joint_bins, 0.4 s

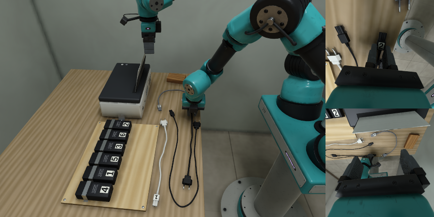R joints -12 35 80 -21 70 20, 686 -233 308, 0 0 -100, 0 -100 0, 94. L joints -36 54 112 -13 18 -46, 503 -122 39, -1 -26 -97, -100 7 -1, 18. Camera 621 624 695, 2 -76 -65, -100 -1 -2

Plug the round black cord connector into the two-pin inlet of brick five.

128 128 128 128 128 128 255 127 124 128 131 132 126 0
